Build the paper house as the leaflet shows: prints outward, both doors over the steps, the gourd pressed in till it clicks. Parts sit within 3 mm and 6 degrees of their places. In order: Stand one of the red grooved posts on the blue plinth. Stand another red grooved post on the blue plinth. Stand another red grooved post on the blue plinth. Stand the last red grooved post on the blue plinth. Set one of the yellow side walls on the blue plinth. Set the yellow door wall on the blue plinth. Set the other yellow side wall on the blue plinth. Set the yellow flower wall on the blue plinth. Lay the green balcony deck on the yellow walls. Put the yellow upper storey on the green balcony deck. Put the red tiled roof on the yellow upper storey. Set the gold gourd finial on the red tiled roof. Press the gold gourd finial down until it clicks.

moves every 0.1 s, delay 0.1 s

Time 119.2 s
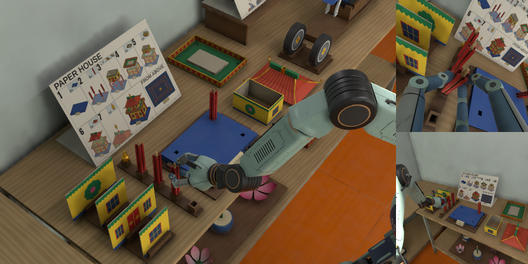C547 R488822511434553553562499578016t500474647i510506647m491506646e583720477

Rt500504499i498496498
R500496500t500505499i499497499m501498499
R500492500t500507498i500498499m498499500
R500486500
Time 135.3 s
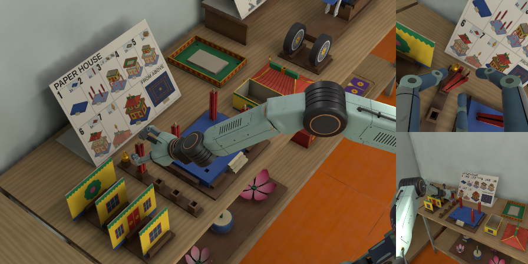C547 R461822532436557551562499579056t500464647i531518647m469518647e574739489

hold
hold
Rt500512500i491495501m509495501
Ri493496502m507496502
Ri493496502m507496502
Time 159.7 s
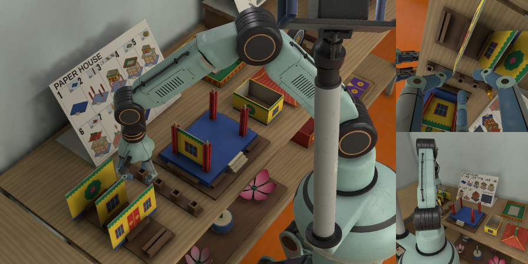C547 R460810492505600499425504566042t500471647i525515647m475515647e530704505

R488512475498495501500
R493513486499498501500
R497510494
R499507499
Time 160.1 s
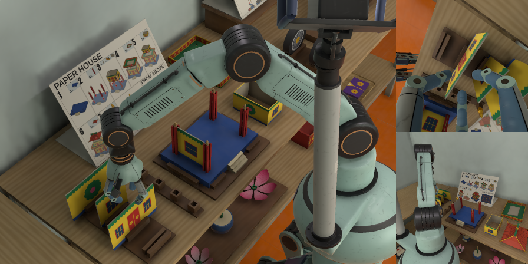C547 R455815483504600497421505561042t500471647i525515647m475515647e526708501

hold
hold
R500500500
hold
R500502500t500506500i495497500m504497500
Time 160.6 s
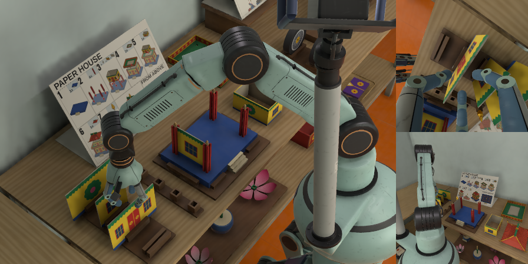C547 R455816483504600497421505561042t500471647i525515647m475515647e526708501

R501509500
R501516501t500506500i495497500m504497500
R501518501t500506500i495497500m505498500
R500516500t500506500i495497500m505498500
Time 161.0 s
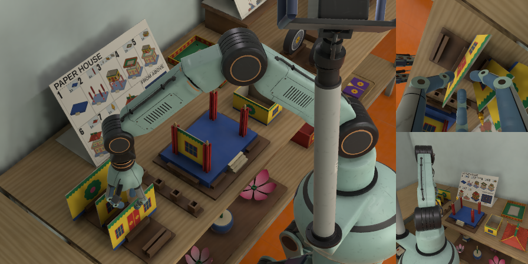C547 R456820483504600497421505561032t500477647i521512647m478512647e524710501

R500509500t500506500i495497500m505498500
R500503500t500506500i495497500m505497500
Rt500506500i495497500m505497500
Rt500506500i495497500m505497500
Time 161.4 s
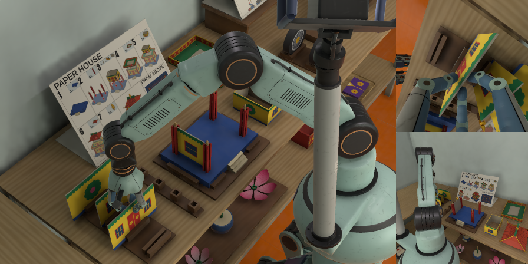C547 R456825483504600497421505561017t500486647i515508647m485509647e523712501

Rt500506500i495497500m505497500
Rt500506500i495497500m505497500
Rt500501499i499499499m505497499
Rm506496499
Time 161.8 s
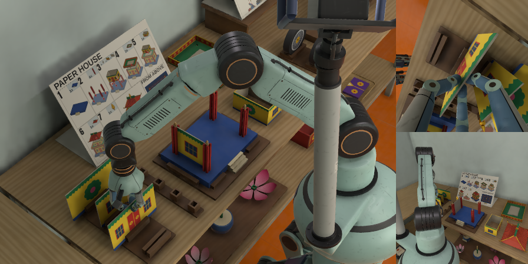C547 R456824483504600497421505561007t500491648i510507648m490507648e523712501

Rm506496499
Rt500508497i493495496m506496496
Rt500518491i480488488m516489488
Rt500526484i472483478m525483478
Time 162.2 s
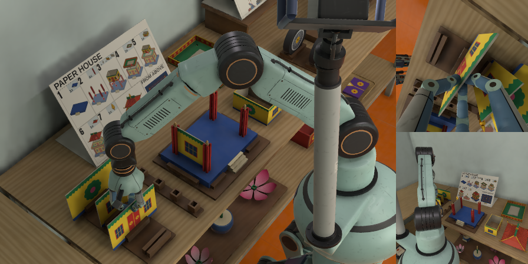C547 R456824483504600497421505561002t500491647i508506646m494505647e523712501

Rt500527481i472482475m527481474
Ri474482476
Rt500526482
Ri473482475m526481475
R500499500
R500496500
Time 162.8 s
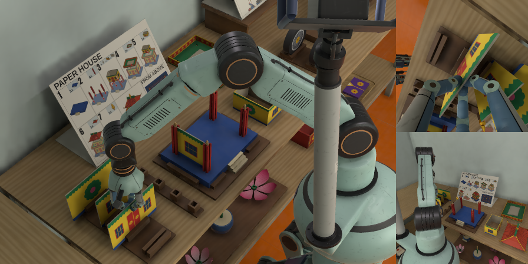C547 R456824483504600497421505561000t500492646i505505645m495505646e523712501

R500492500
R499485500
R500477501
R502468504
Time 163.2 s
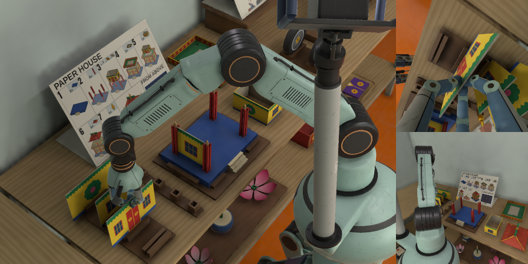C547 R455818483504600497421505561000t500492646i505505645m495505646e525709501

R506460508
R515457516501500500500
R524458524m525480475
R530462530
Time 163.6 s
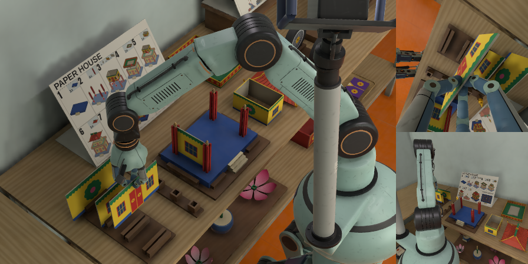C547 R461800490503600498421504561000t500492646i505505645m495505646e536698505

R534467534500500500500m527482474
R537471536501500500500
R538475537501500500500
R538479539501500500500
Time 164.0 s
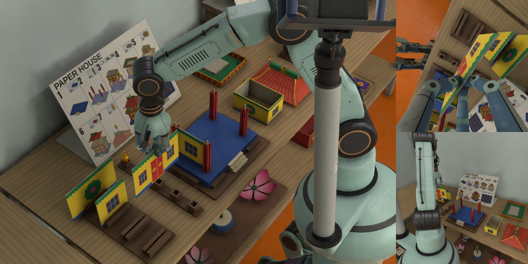C547 R477787505502600498421502561000t500492646i505505645m495505646e554686512

R539481540
R541484541
R541486541501500500500
R541488540
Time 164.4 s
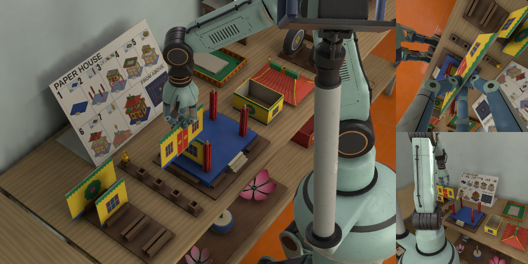C547 R494779523500600498421501561000t500492646i505505645m495505646e573679515

R541490541
R542493542
R540495540502500500500
R536499535
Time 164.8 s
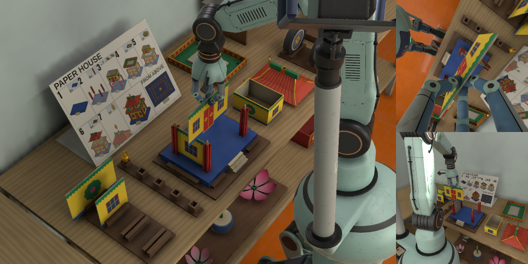C547 R512776540499600499421500561000t500492646i505505645m495505646e587677513

R530504529
R519509520
R510511512
R504510505
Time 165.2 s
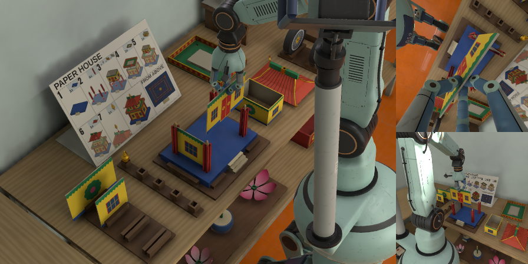C547 R521779549500600499421500561000t500492646i505505645m495505646e589676511

R501507501
hold
R500501500
hold
